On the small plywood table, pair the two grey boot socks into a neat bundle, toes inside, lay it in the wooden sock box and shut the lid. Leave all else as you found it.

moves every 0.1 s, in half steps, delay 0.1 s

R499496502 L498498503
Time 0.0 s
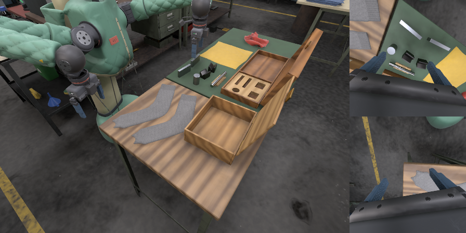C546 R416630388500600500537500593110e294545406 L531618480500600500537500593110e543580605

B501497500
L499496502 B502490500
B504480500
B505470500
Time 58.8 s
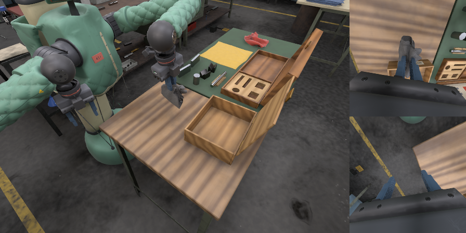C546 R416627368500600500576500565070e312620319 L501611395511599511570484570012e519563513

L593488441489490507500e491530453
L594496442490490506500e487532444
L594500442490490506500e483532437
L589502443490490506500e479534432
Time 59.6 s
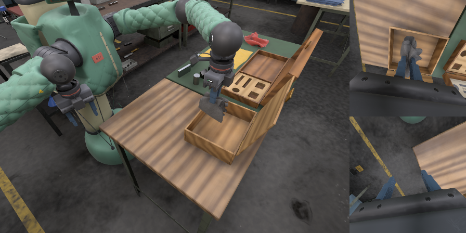C546 R416627368500600500576500565070e312620319 L538608371499600499560501580012e514572496

L522500485494494503500
hold
hold
hold
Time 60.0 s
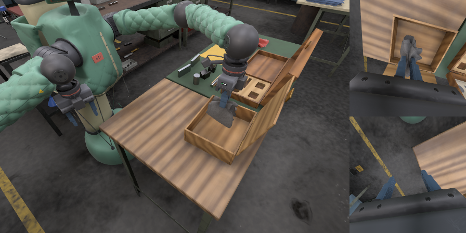C546 R416627368500600500576500565070e312620319 L544609367496600495557506582012e513574492

hold
L499498502
hold
hold
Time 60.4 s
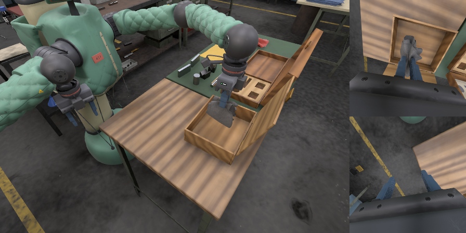C546 R416627368500600500576500565070e312620319 L543609367497600495557506582012e513574492

hold
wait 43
L498500503
L498524503
L498550503
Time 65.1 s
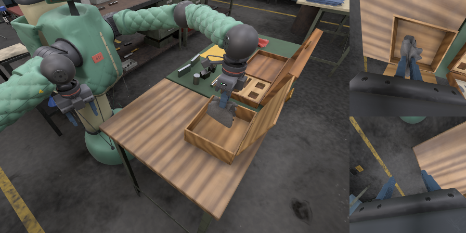C546 R416627368500600500576500565070e312620319 L543609367497600495557506582012e513575492

L501568503
L501572505e508544491
L502570508e507540495
L504570514e511546502
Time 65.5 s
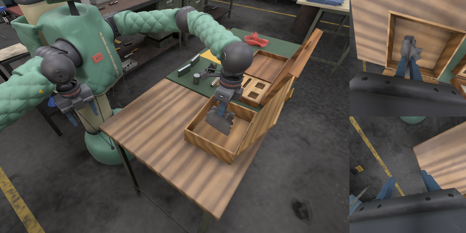C546 R416627368500600500576500565070e312620319 L544622367497600495557506582012e516581493

L509568519e512548503
L515568525e514546508
L520564533e515542514
L520558537e516538521
